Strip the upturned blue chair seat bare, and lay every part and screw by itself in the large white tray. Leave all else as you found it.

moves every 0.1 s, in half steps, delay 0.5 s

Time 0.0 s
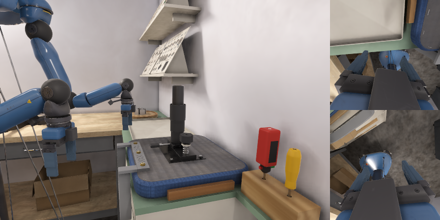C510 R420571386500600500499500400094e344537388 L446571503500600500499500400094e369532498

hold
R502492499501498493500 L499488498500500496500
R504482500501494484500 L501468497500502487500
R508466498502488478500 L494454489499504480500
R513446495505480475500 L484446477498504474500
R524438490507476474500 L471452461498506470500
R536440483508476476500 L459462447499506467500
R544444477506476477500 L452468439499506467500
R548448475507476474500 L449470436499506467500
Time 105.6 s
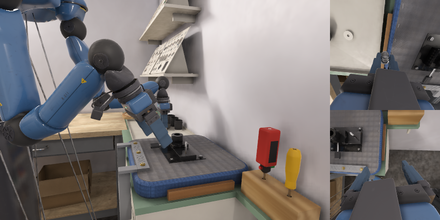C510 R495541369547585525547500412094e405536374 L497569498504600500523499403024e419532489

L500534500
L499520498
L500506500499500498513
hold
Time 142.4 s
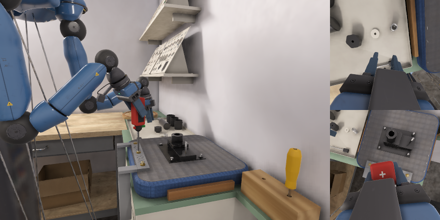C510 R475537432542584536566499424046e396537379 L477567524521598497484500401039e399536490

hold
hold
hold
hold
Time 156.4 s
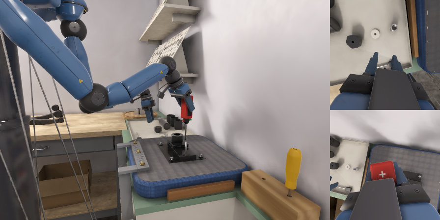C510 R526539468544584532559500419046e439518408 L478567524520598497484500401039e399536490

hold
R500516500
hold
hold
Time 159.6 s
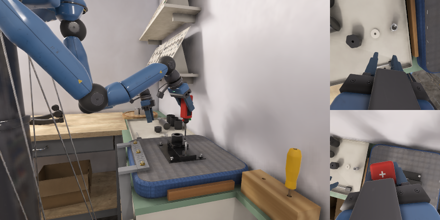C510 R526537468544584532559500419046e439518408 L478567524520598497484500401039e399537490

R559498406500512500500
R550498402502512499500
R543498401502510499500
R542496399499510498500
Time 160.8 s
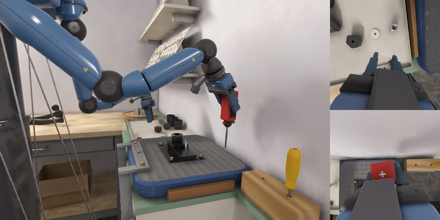C510 R561529418550584522540500408046e458508390 L477567524521598497484500401039e399536490

R525518444
R510530477
R500522496499502498500
R496506502
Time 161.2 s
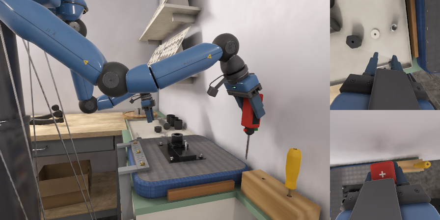C510 R572530396551584518532500405046e465502381 L478567524520598497484500401039e399536490

hold
hold
hold
hold
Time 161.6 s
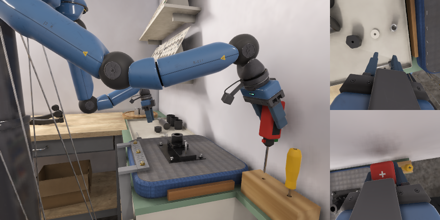C510 R578534382552584516528501404046e468497375 L478567523520598497484500401039e399536490

R500510500
R500524500
R498534501
R497540499
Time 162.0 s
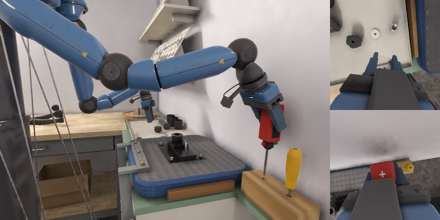C510 R578535382553584515527500404046e468498375 L477567524521598497484500401039e399536490

R497542499
R497542499
R500540500
R498534501
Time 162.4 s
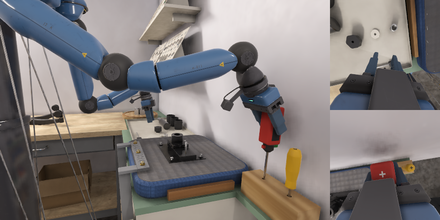C510 R578538382552584515527500404046e468498375 L478567524520598497484500401039e399536490

R498518501
R500506500500500500518
hold
hold
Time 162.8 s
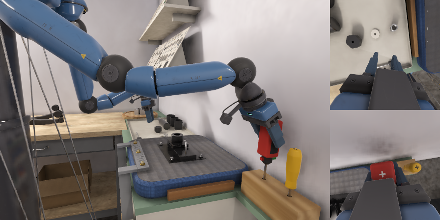C510 R578548382553584515527501404046e467499375 L478567524521598497484500401039e399536490

hold
R498500501
hold
hold
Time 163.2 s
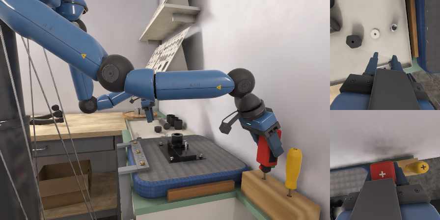C510 R578553382552584515527500404046e467499375 L478567524520598497484500401039e399536490

hold
R484476495 L517498480500498500489
R469450492 L535498459500494500500
R457432486 L548496441500492500500
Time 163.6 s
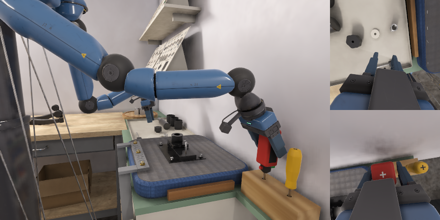C510 R578553382552584515527500404064e467498375 L477567524521598497484500401039e399536490

R446424479 L556494430500490500500
R435444457499502503500 L562494425500490500500
R427476439498504505500 L563496422498488501500
R425500426498504505500 L565496421498488501500
R425512417499504507500 L565496421500490500500
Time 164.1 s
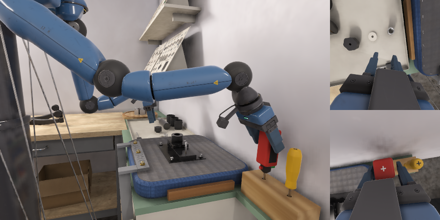C510 R575549382553584515527500404064e464503375 L480567521521598497485500401039e401536490

R426516415499506507500 L563496422500490500500
R424518415499506507500 L563496422498490501500
R425518417499506507500 L562498420498490501500
R425518417498506505500 L560498421500488500500
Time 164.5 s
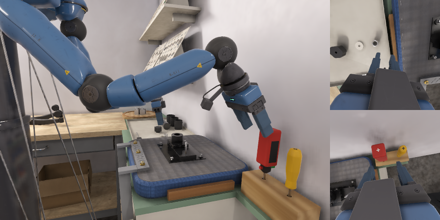C510 R561536373552584514526500403064e455512371 L495566503520598499495500400028e409535489

R425518417498506505500 L559500427500488500500
R425516417499506507500 L553504432498490501500
R426516419499506507500 L533518456498494501500
R428516423498506505500 L516530483500496500500
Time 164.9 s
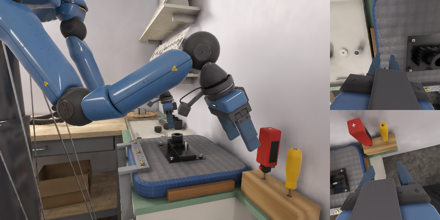C510 R544539355549587511522500402064e444520365 L509565485519598501503500400028e422531485

R439512435498504505500 L504522498
R452508451498502505500 L498506501499498498500
R473504474499502503500
hold
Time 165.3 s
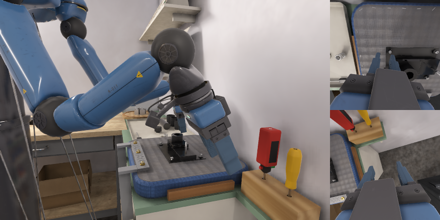C510 R528543337545589508518500402064e435525360 L522566468517598502512500401028e434525478

R502500499
hold
hold
hold
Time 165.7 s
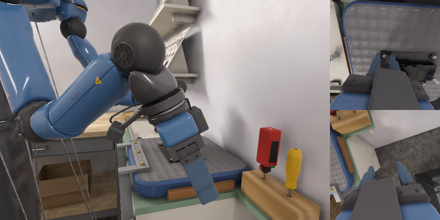C510 R515545323543590507515500401064e428527356 L524570466517598503514500401028e436524477

L498510501
L498522501
L498526501
L500524500
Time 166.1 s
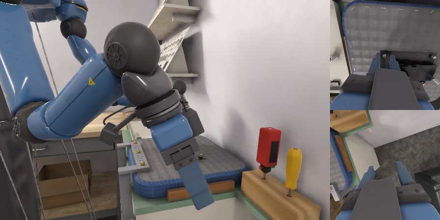C510 R513546321542591506514500401064e428527355 L524570466518598503514500401028e436524477

L500514500
L500504500
hold
L500498500500500500472
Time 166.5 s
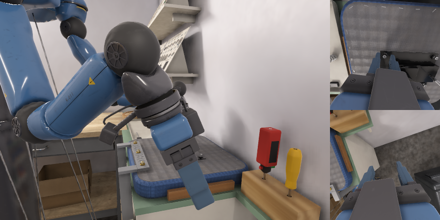C510 R513546321542591506514500401064e428527355 L524573466518598503514500401028e435524477

L500500500
hold
hold
hold
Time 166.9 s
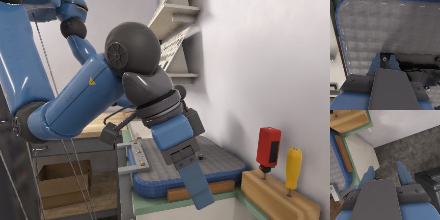C510 R513546321542591506514500401064e428527355 L524576466518598503514500401028e435524477

hold
hold
hold
L498474501
L497452504
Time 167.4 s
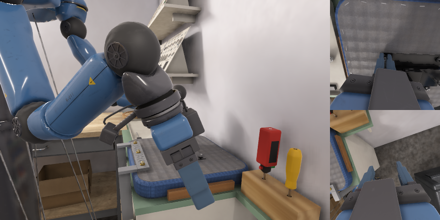C510 R513546321542591506514500401064e428527355 L524576466518598503514500401010e435524477

L485454519498504496500
L471468540499510494500
L454484563499514489500
L442494580498518488500
L437498587497520486500
L439500586497520486500
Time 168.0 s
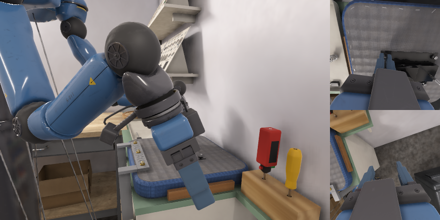C510 R513546321542591506514500401064e428527355 L524571466518598503514500401010e435524477

L442506587499518485500
L442512589499518485500
L446516587497520486500
L449520588499520485500
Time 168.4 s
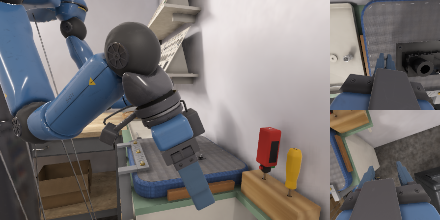C510 R513546321542591506514500401064e428527355 L513566482527596498501497400010e423531483

L450524589499518485500
L450526589497518486500
L450526589499520485500
L450526589500520487500
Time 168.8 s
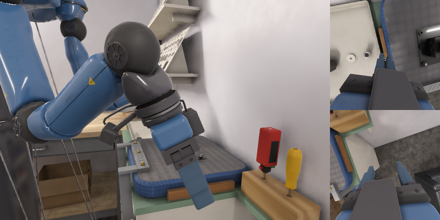C510 R513546321542591506514500401064e428527355 L500568501537592491486496401010e405536488

L450524589500518487500
L451524587499518485500
L456522579498518488500
L463522567499516489500
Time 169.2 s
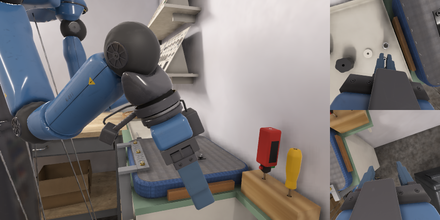C510 R513546321542591506514500401064e428527355 L489573521546587482471496404010e396537489

L475526542
L488530520499504498500
L498532505500502500500
L500530500
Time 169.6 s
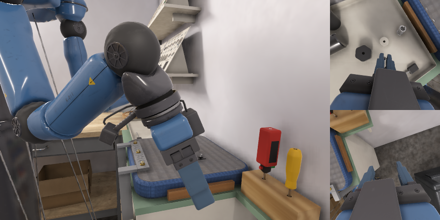C510 R513546321542591506514500401064e428527355 L478579541553581474457499410010e396536493

L499520498
L500506500500500500517
hold
hold
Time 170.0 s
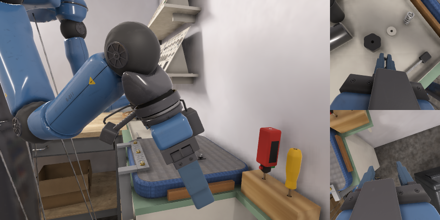C510 R513546321542591506514500401064e428527355 L473585549554578469451500413010e398536499

hold
L499500498
hold
hold
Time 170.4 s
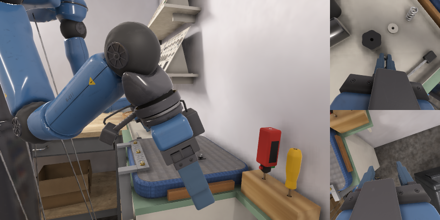C510 R513546321542591506514500401064e428527355 L473588549554578470451500413010e398535500

hold
L491476505
L487452505
L499444485502496504500
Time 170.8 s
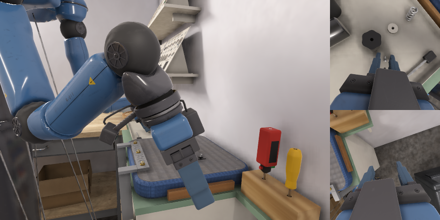C510 R513546321542591506514500401064e428527355 L473588549554578470451500413027e398535500

L517448459501492506500
L536462434501490506500
L548474419502490508500
L551480412501488511500
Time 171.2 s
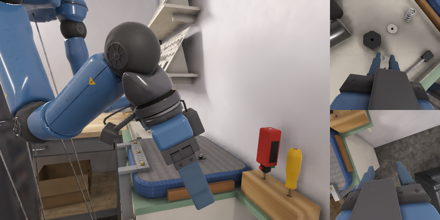C510 R513546321542591506514500401064e428527355 L472585549554578470451500413027e398536499

L550480415500488509500
L550480415502488508500
L550480415500488509500
L550480415500488509500
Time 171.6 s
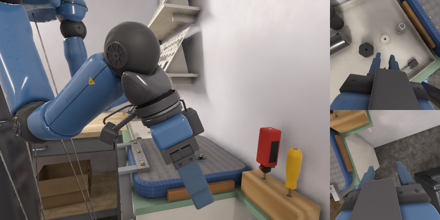C510 R513546321542591506514500401064e428527355 L477575538552581474457499410027e396536494

L552480414502488508500
L551480412500488509500
L549478413500488509500
L549480413500488509500
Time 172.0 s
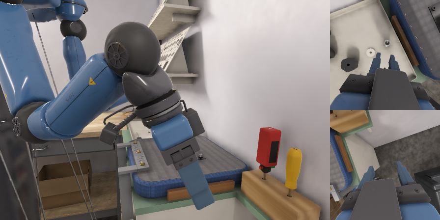C510 R513546321542591506514500401064e428527355 L488570519548586481466498406027e394537489

L549480413500488509500
L547480412500488509500
L546480411500488509500
L546480411501488511500
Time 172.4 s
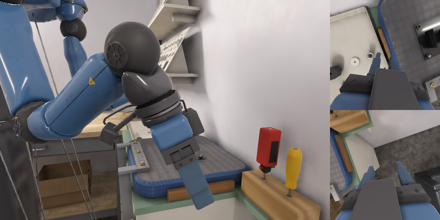C510 R513546321542591506514500401064e428527355 L500566500543589486475496403027e399536488

L546480411503488510500
L546482411502488508500
L546484411500488509500
L543492410500488509500
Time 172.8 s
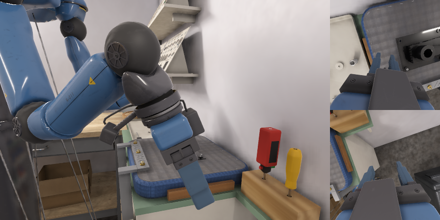C510 R513546321542591506514500401064e428527355 L511562480537592491485496401027e411534486

L542504408500488509500
L540518409500488509500
L537526411500488509500
L534530414502488508500
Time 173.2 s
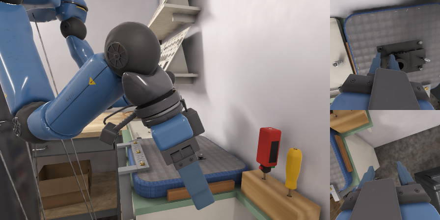C510 R513546321542591506514500401064e428527355 L521558460531595496495497400027e426529478

L532532423502490508500
L519536450499492507500
L508538480500494504500
L501524497
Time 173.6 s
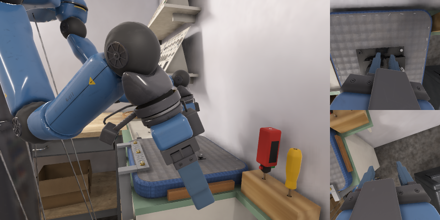C510 R513546321542591506514500401064e428527355 L530560440524597499505498400027e440519468

L499506503
hold
hold
L500512500
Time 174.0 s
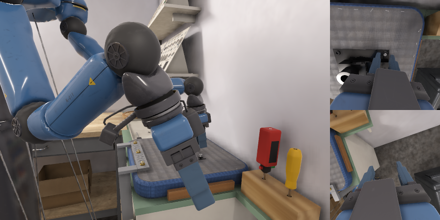C510 R513546321542591506514500401064e428527355 L536568425518598503513500401027e452506457

L500524500500498500500
L500526500
L500522500
L500514500
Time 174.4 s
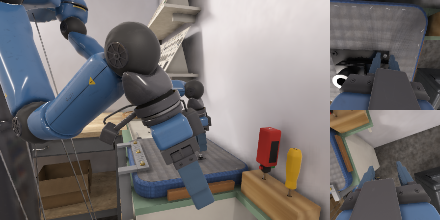C510 R513546321542591506514500401064e428527355 L536570426518598503513500401027e453504456

L500506500
hold
hold
L500498500500500500474
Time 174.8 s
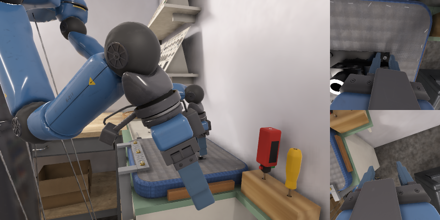C510 R513546321542591506514500401064e428527355 L536575425517598503514500401027e453503456

hold
L498500501
hold
hold
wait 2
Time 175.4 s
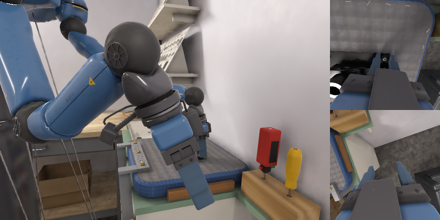C510 R513546321542591506514500401064e428527355 L536576425518598503514500401027e454503456

hold
hold
hold
hold
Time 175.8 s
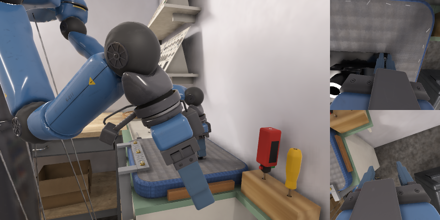C510 R513546321542591506514500401064e428527355 L536576425518598503514500401010e454503456

L500474500
L499450503
L491444518499504498500
L483448541498508496500
L472452564498510492500
L466454581499512489500
L462458592499514489500
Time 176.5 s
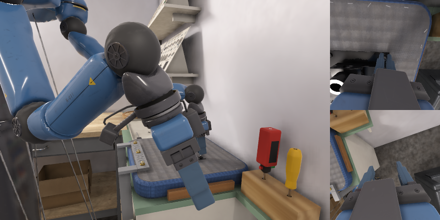C510 R513546321542591506514500401064e428527355 L536572425518598503514500401010e453503456

L460464593499514489500
L460482596499514489500
L458502596499516489500
L455518596499516489500
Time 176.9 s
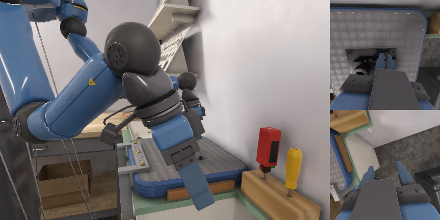C510 R513546321542591506514500401064e428527355 L532561436523597500508498400010e446513462

L456526593499514489500
L456528593499514489500
L456526593499514489500
L456526593499514489500
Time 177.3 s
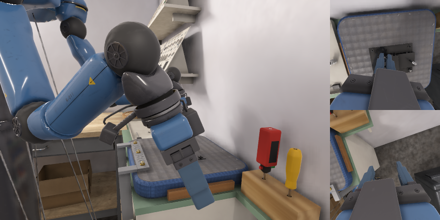C510 R513546321542591506514500401064e428527355 L523555457531595496497497400010e433525474

L455528591499514489500
L454530589499514489500
L451528589499514489500
L450528589499514489500
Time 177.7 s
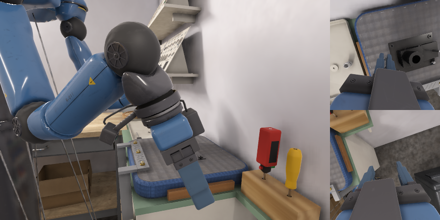C510 R513546321542591506514500401064e428527355 L513561478538592490485496401010e417533484

L449530588499514489500
L448532586499514489500
L448530586499514489500
L449528588499514489500
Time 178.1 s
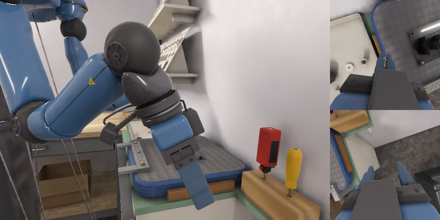C510 R513546321542591506514500401064e428527355 L503567498544588484473496404010e404536488

L448530586499514489500
L454528576500512491500
L463526562499510494500
L477528539501506497500
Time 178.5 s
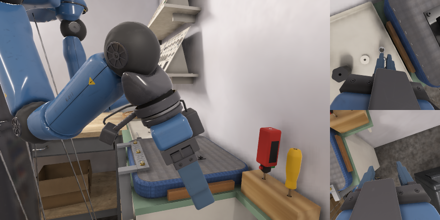C510 R513546321542591506514500401064e428527355 L491574517550584477462497407010e396537489

L490530519502502499500
L496532505
L500530500
L499518498
